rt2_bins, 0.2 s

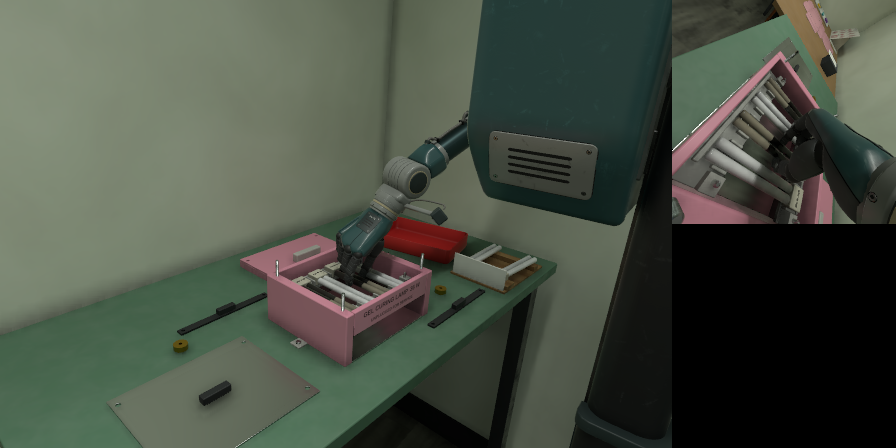R 402 -89 878, 25 -5 -97, 5 100 -4, 11, tips 15 28 124, 16 65 125, 6 43 67, -9 40 60, -20 39 55. Camera -114 592 1322, 60 -71 -36, -76 -65 3

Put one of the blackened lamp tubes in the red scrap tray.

0 128 128 134 128 128 128 255 128 128 128 128 128 128 128 128 128 128 128 128 128 128 128
